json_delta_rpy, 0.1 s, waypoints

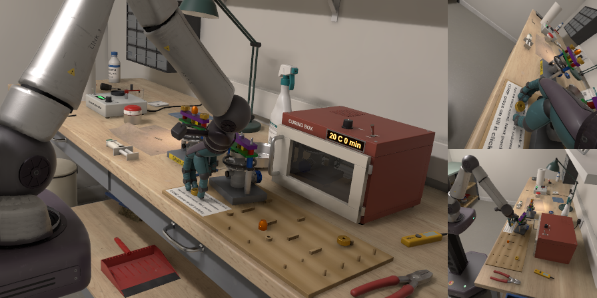R 480 134 26, 0 0 -100, 17 99 0, 35, tips 15 22 124, 24 72 125, 7 72 125, -10 40 66, -22 39 60. Base. Camera -97 -702 456, 58 75 -31, 80 -59 7

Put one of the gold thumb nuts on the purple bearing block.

{"arm": {"position": {"x": 0.2, "y": -0.1, "z": -0.3}, "grip": 0.31, "thumb": {"thumb_x": 0.0, "thumb_y": 4.0, "thumb_z": 0.0}, "index": {"index_x": 0.0, "index_y": -4.0, "index_z": 0.0}, "middle": {"middle_x": 0.0, "middle_y": -5.0, "middle_z": 0.0}, "ring": {"ring_x": 0.0, "ring_y": 0.0, "ring_z": -0.3}, "little": {"little_x": 0.9, "little_y": 0.2, "little_z": -0.6}}, "base": {"forward": 0.2, "left": 0.0, "turn_left": 0.0}}
